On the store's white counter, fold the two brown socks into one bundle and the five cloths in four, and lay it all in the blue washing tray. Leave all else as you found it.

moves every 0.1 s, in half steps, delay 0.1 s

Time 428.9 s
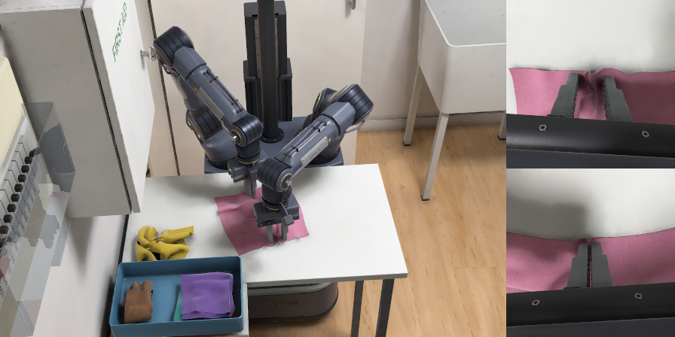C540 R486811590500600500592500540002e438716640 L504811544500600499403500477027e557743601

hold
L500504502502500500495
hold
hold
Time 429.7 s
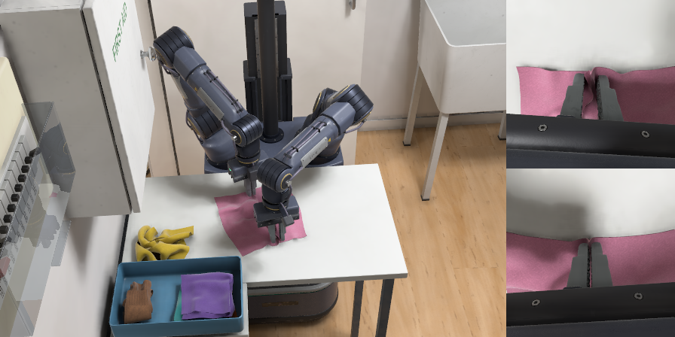C540 R486811590500600500592500540002e438716640 L504811544500600499403500477014e557743601

hold
L500506502500502500495
hold
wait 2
L500506504500500500497
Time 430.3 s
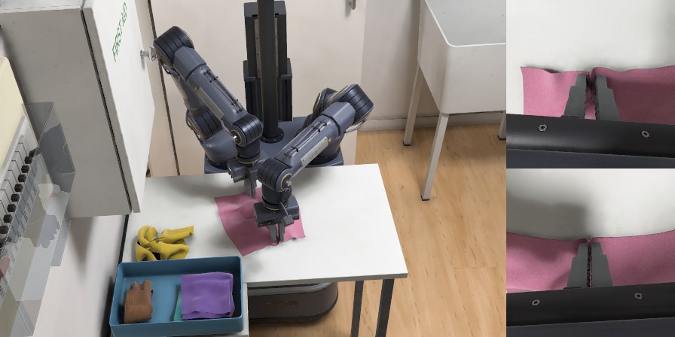C540 R486811590500600500592500540002e438716640 L504811544500600499403500477009e557743601

hold
L500506502502500500503
hold
L500506504500500500495
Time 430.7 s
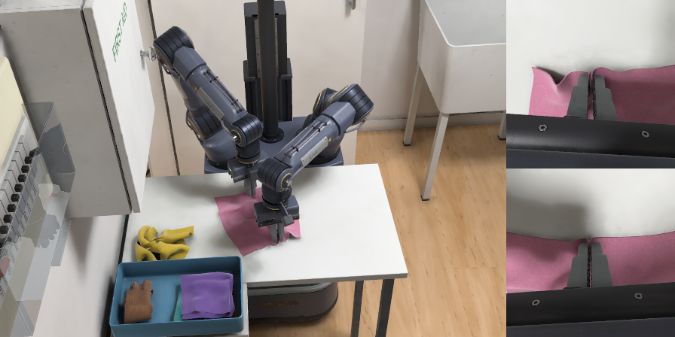C540 R486811590500600500592500540002e438716640 L504811544500600500403500477005e557743601

hold
hold
hold
hold
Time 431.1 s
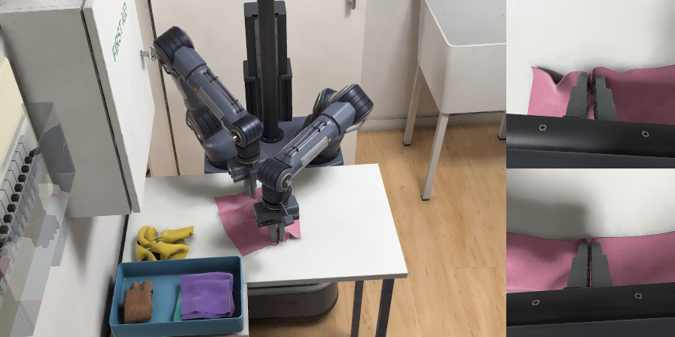C540 R486811590500600500592500540002e438716640 L504811544500600499403500477007e557743601

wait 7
L500506502500500500510
L500506502500500500507
hold
hold
hold
hold
hold
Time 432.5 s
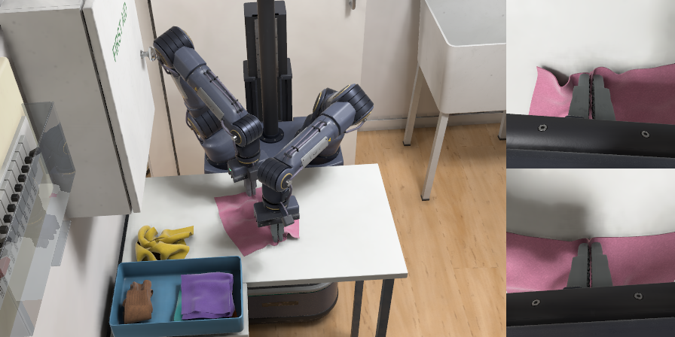C540 R486811590500600500592500540002e438716640 L504811544500600499403500477008e557743601

hold
L502504504500500500512
hold
L504504504502500500524
L506504504
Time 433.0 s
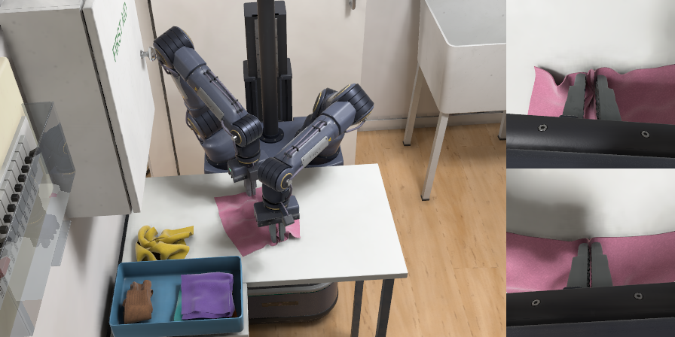C540 R486811590500600500592500540002e438716640 L504811544500600499403500477019e557743602

L506504502500500500520
L506504502
L506504504500500500514
L508504504
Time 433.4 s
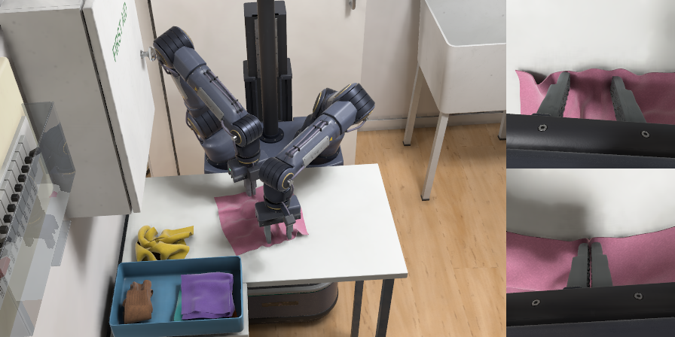C540 R486811590500600500592500540002e438716640 L505811545500600499403500477053e558743602

L508504504502500500509
L508504502
L506500502500500500500
L504494502
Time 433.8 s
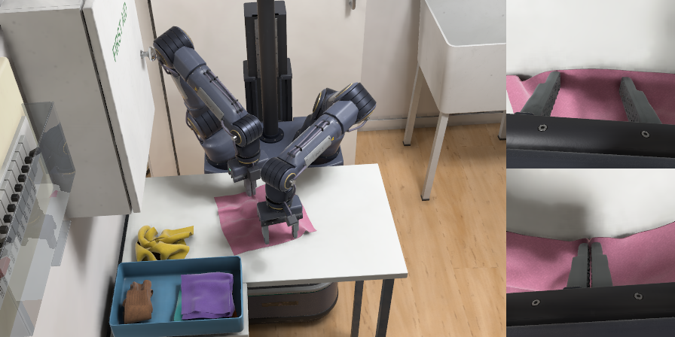C540 R486811590500600500592500540002e438716640 L506811545500600500403500477068e559743602

L502486504
L500478504
L498480502500500500494
L496486500
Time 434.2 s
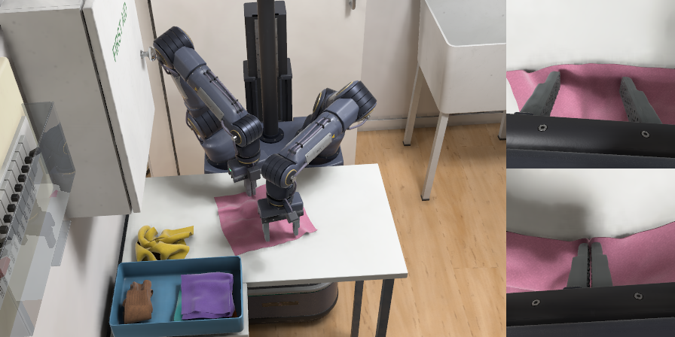C540 R486811590500600500592500540002e438716640 L506808545500600500403500477068e559742603

L494492500500500500483
L492494500
L490496500500500500491
L490496500
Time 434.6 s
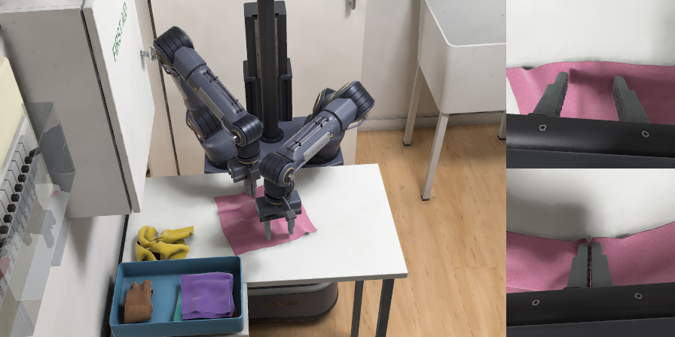C540 R486811590500600500592500540002e438716640 L505807545500600500403500477044e558742603

L492496500
hold
hold
hold
L502512498500494500500
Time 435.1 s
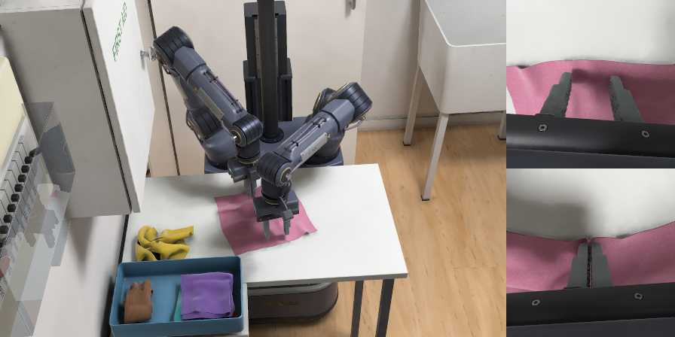C540 R486811590500600500592500540002e438716640 L503806544500600500403500477042e556742602

L502524496500490500500
L502524498500492500500
L500514500
L500508502
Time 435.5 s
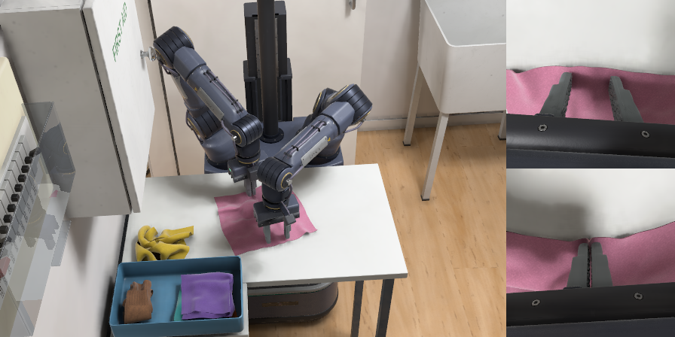C540 R486811590500600500592500540002e438716640 L504810544500600500404500472042e556743601

L500504502
L500504502
hold
L500504502
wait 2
L500504502500500500493
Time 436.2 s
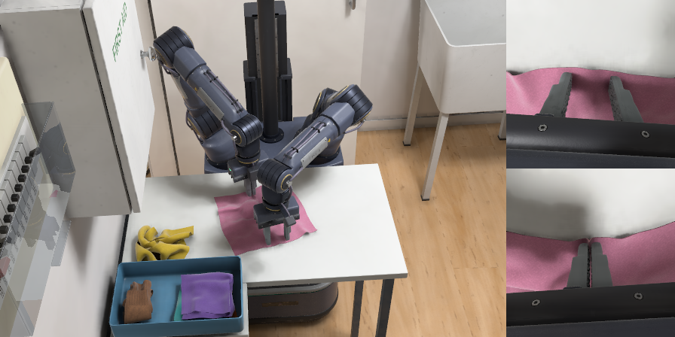C540 R486811590500600500592500540002e438716640 L504811544500600500404500472042e556744601

hold
hold
L500504502500500500504
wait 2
L500504502500500500497
hold
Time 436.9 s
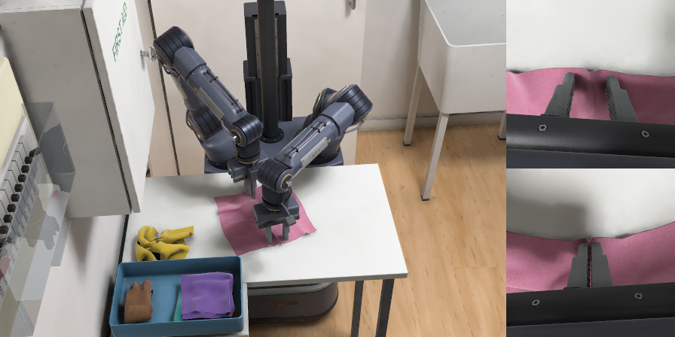C540 R486811590500600500592500540002e438716640 L504811544500600499404500472036e556743601

hold
hold
L500504502500500500494
hold
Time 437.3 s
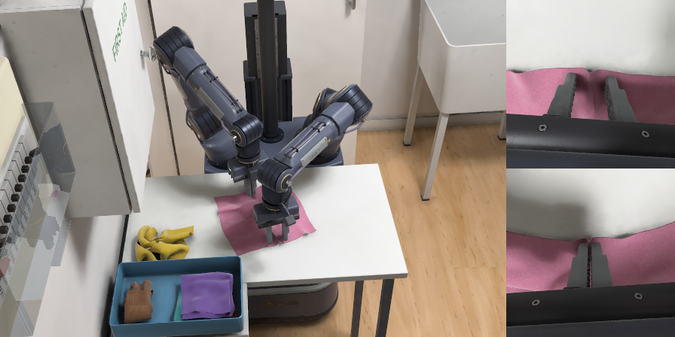C540 R486811590500600500592500540002e438716640 L504811543500600499404500472032e556743601

hold
hold
L502504502502500500496
hold
hold
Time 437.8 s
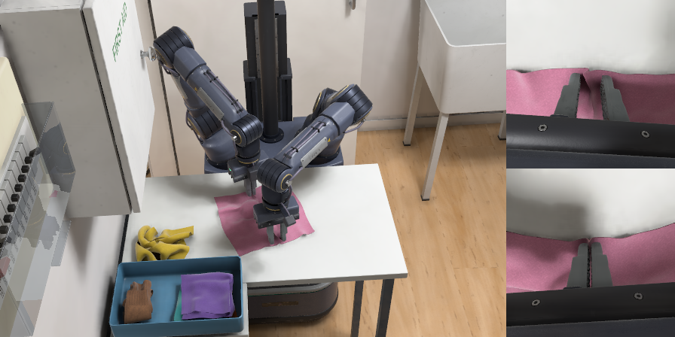C540 R486811590500600500592500540002e438716640 L504811544500600499404500472023e556743601

hold
L500504502500500500495
hold
hold
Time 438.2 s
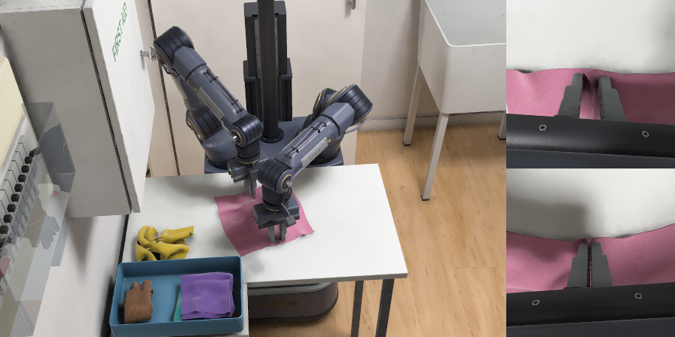C540 R486811590500600500592500540002e438716640 L504811544500600500404500472018e556744601

hold
L500504502500500500496
hold
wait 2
L500504502500500500495
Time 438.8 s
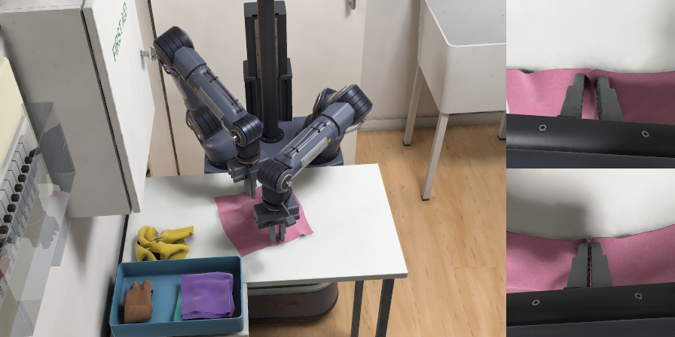C540 R486811590500600500592500540002e438716640 L504811544500600500404500472014e556743601

hold
hold
hold
L500504502500500500497
hold
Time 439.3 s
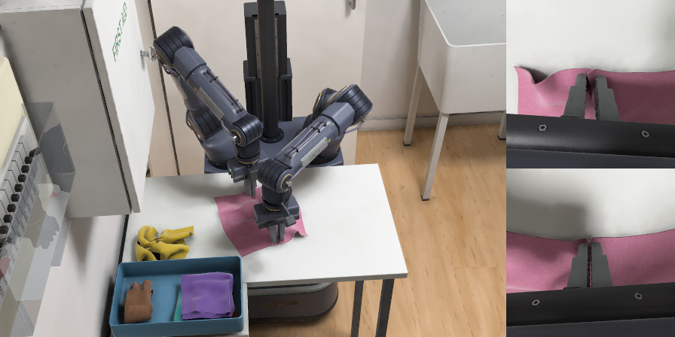C540 R486811590500600500592500540002e438716640 L504811543500600499404500472010e556743601

hold
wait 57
R500500502 L502502502500498500500
R500496502500502500500 L502496500500496500500
R500490502 L502490500500494500500
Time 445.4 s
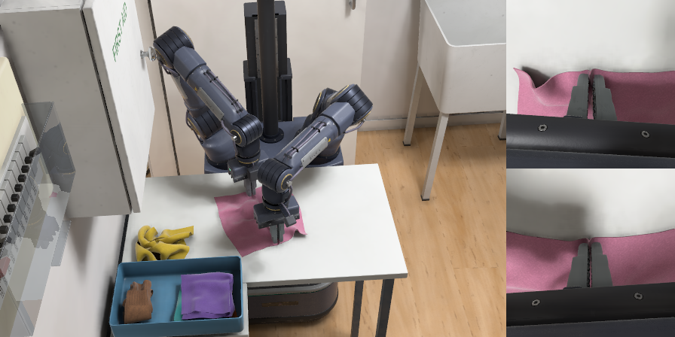C540 R486811590500600500592500540002e438716640 L504811543500600500404500471004e556743601

R500484502498504500500 L500484500500494500495
R502478504 L502476500500494500500
R500472504500502500500 L504470498500492500500
R500470504500502500500 L506468498500492500500
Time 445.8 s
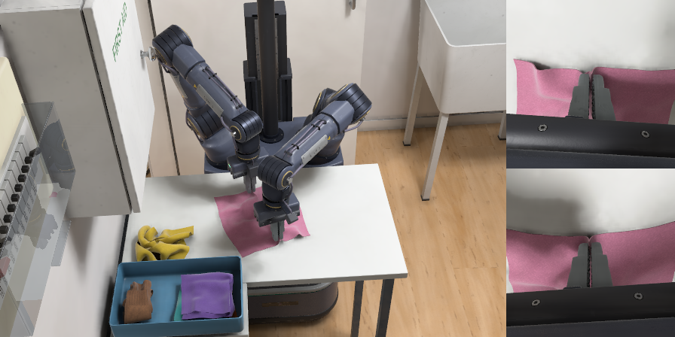C540 R486807590500600499592500538002e437715641 L504807543500600500406500467003e556743602

R500472504 L506472498500494500500
R502482504500502502500 L504482500
hold
L500498502
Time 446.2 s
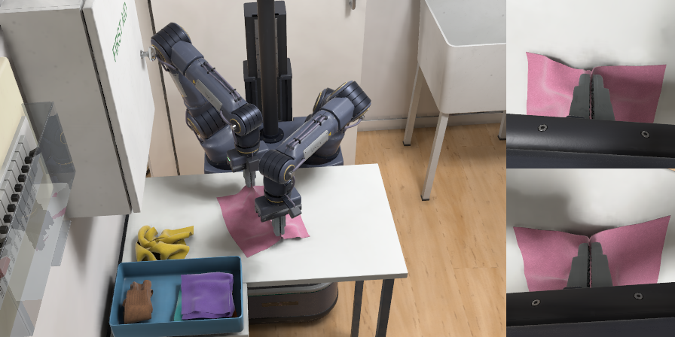C540 R486803590500600500593501537002e436715644 L505803542500600500407500463002e555742603

hold
R500498502
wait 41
R502474498500496500500 L510474500500494500500
R504450492500490500500 L522448499500488500500
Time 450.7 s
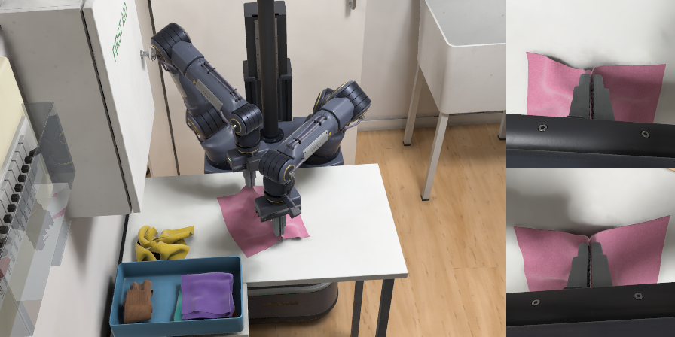C540 R486803590499600500593501537002e436715644 L505803542500600500407500463002e555742603

R506434490500486500500 L528432497500486500500
R504430488500484500500 L532430497500486500500
R507438484500484500500 L536438495500484500500
R509450480500482500500 L540448495500480500500
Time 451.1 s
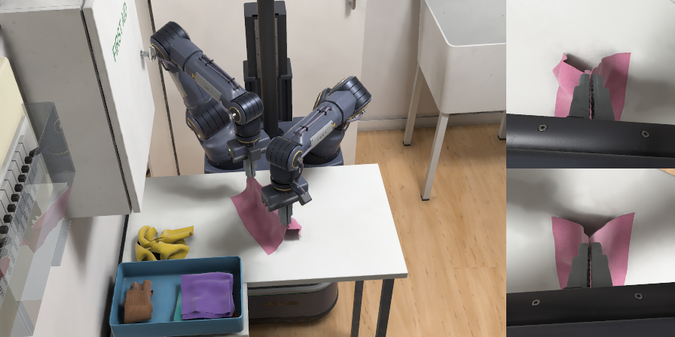C540 R487790588500600500589500545002e435715645 L510790541500600500411500455002e556739605

R511468474500478500500 L544466495500476500500
R513480466500474500500 L552480494500474500500
R517486457500468500500 L558488492500470498500
R522488447500464500500 L564488492500464500500
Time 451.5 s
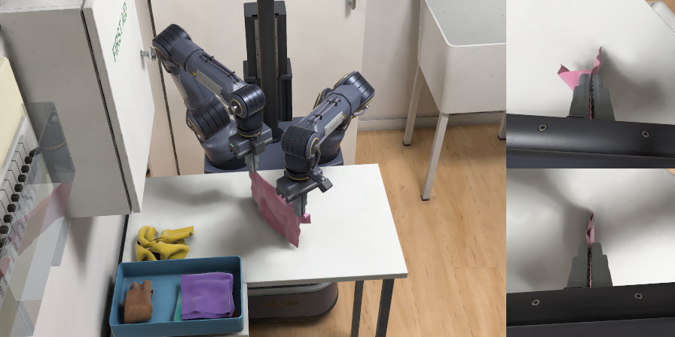C540 R489782582500600500581500559002e438715641 L520782540500600500420500441002e559737607

R524490439500462500500 L568488494500462500500
R526492437498462500500 L572490492500460500500
R524492441498464500500 L566490492500462500500
R522492443498464500500 L564492494500464500500
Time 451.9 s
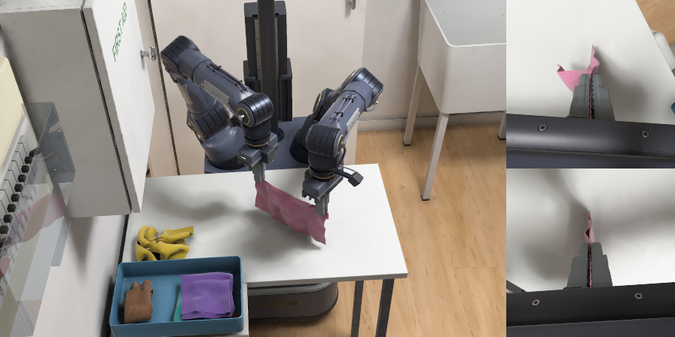C540 R494780569500600500562500579002e444719630 L534780538500600500439500421002e564736609

R520494449500468500500 L554492496500470498500
R515496460500476500500 L544494495500476498500
R509496478498486500500 L524496499500486500500
hold
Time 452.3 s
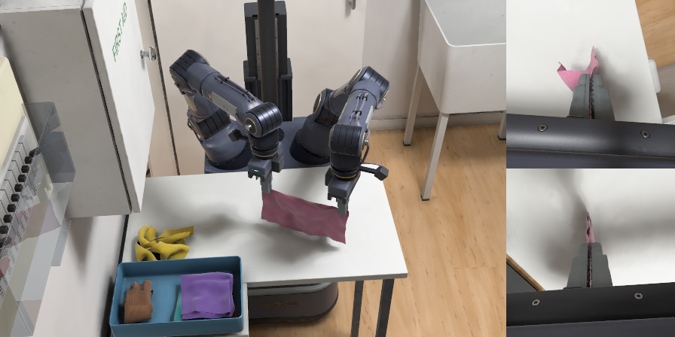C540 R498779558500600501542499591002e450724620 L546779536500600500458500409002e568736610

hold
L498498502
hold
hold
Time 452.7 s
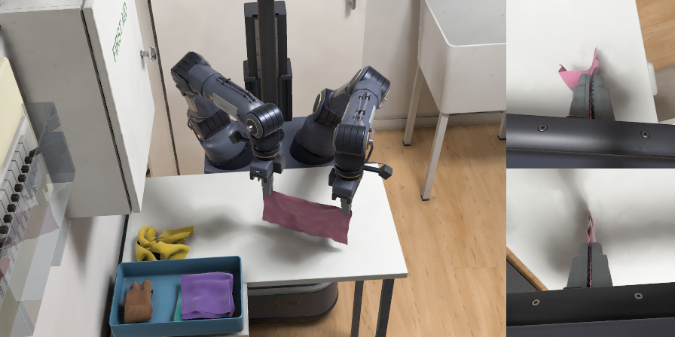C540 R499779557500600500540500592002e451724619 L547779536500600500460500408002e569736610

hold
hold
hold
hold
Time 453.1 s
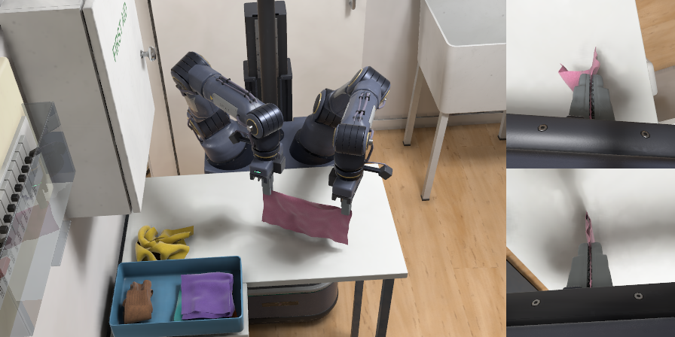C540 R499779557500600500540500592002e451724619 L547779536500600500460500408002e569736610

hold
hold
hold
hold
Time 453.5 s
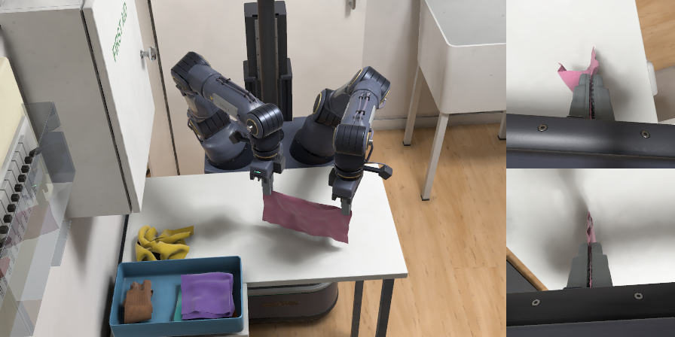C540 R499779557500600500540500592002e451724619 L547779536500600500460500408002e569736610

hold
hold
hold
hold
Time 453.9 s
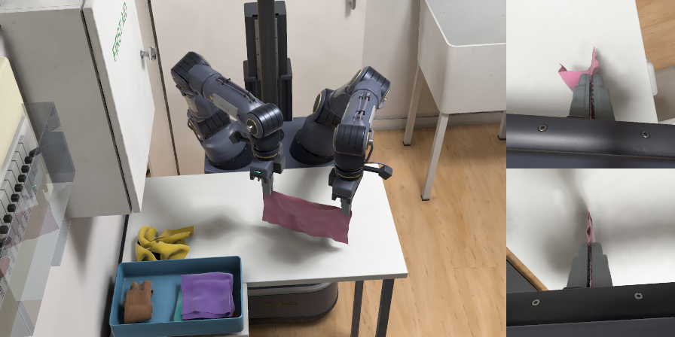C540 R499779557500600500540500592002e451724619 L547779536500600500460500408002e569736610

R511500530 L511500530
R522500561 L522500561e548466554
R531496585500500500500 L533496587500498500500
R535498593502500500500 L537498595
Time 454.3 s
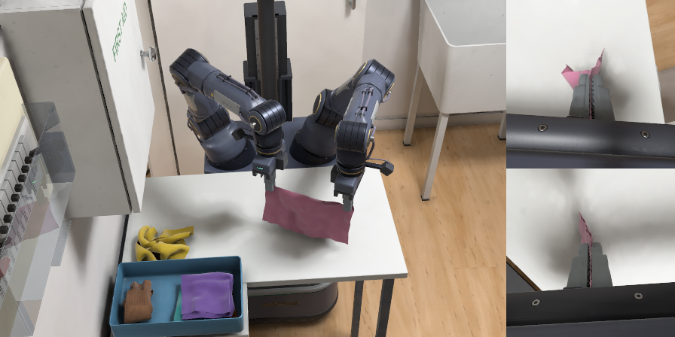C540 R501779563500600500540500592002e450722623 L550779542500600500460500408002e574732616

R539502601 L539500601502500500500
R539502603502498498500 L539500601
R535500593504498498500 L535500593504500498500
R529500581504500498500 L529500581
